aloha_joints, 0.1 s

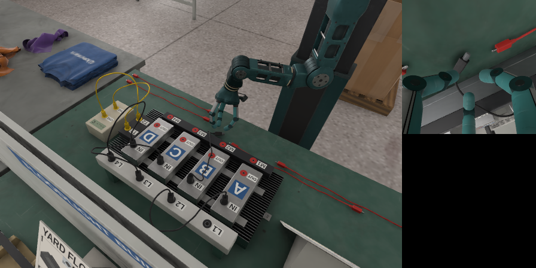R joints 58 -9 107 -9 -85 -90, 288 -223 58, 54 11 -84, 66 56 50, 35, tips 0 -26 152, 23 13 153, -22 13 153. Torso joints 811. Base. Camera 911 99 769, -56 -37 -74, -57 82 3
[1.015, -0.153, 1.871, -0.156, -1.489, -1.568, 0.24, 0.000, -0.026, 0.152, 0.023, 0.013, 0.153, -0.022, 0.013, 0.153, 0.811, 0.000, 0.000, 0.000]

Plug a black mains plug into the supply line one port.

[1.006, -0.154, 1.820, -0.158, -1.437, -1.549, 0.24, 0.000, -0.026, 0.152, 0.023, 0.014, 0.153, -0.023, 0.013, 0.153, 0.811, 0.000, 0.000, 0.000]
